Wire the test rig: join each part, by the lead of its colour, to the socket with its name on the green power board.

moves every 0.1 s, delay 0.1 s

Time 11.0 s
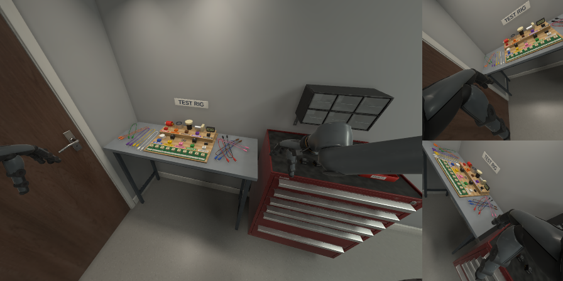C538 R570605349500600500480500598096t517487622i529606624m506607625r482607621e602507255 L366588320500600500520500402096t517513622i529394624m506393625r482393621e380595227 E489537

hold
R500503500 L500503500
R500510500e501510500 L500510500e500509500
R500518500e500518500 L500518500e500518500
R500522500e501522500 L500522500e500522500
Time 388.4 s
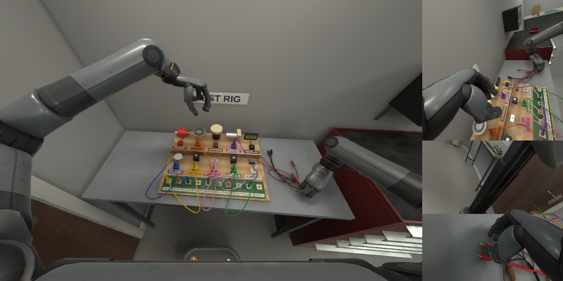C550 R606656310500600500423500436021t517528623i525566624m506566625r487540567e623575248 L489579354520594472419500441027t517475624i525432625m506431624r487460566e396553293 E500549

R502502498
R503503496t501501500
R504503495
R502502497
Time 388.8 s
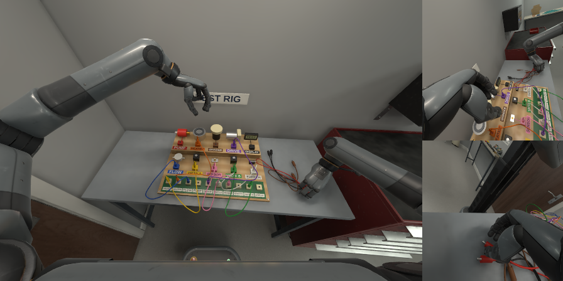C550 R607657310500600500423500436022t516527623i525566624m506566625r487540567e623575248 L489579354520594472419500441027t517475624i525432625m506431624r487460566e396553293 E500549

R500502500
R498502502
R498502503t499500500
hold
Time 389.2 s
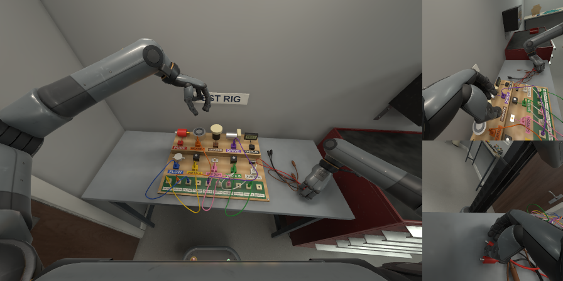C550 R607658310500600501423500436021t518528623i525566624m506566625r487540567e623576248 L489579354520594472419500441027t517475624i525432625m506431624r487460566e396553293 E500549

Rt499499500
hold
hold
R499501500t499503500i500497500m500495499
hold
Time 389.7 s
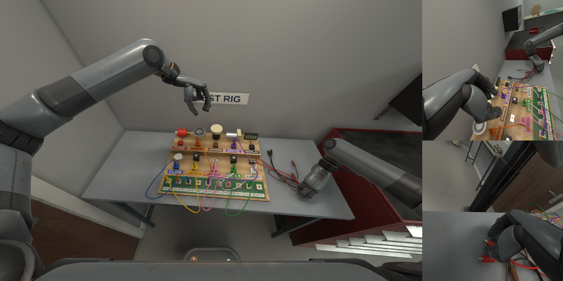C550 R607658310500600501423500436020t517529623i525566624m506566625r487540567e623576249 L489579354521594472419500441027t517475624i525432625m506431624r487460566e396553293 E500549

R499502500t499504500i500496500m500495500
Rt500504500i500496500m500496500
Rt500504500i500496500m500496500
R499501499t500505500i500496500m500495500
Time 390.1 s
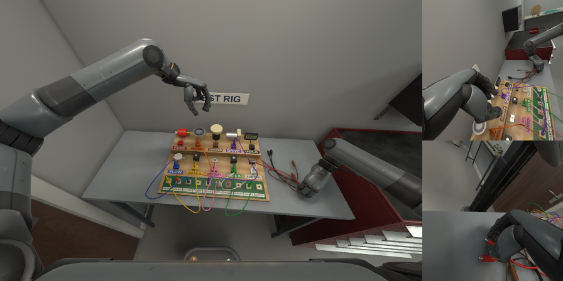C550 R607658310500600501423501436013t517531624i525561624m506560625r487540567e623576249 L489579354521594472419500441027t517475624i525432625m506431624r487460566e396553293 E500549

Rt500505500i500496500m500495500
Rt500502500i500501500m500499500
Rt500507498i500498499m500499499r500500499
R500502500t501512496i500496498m500496497r500500497
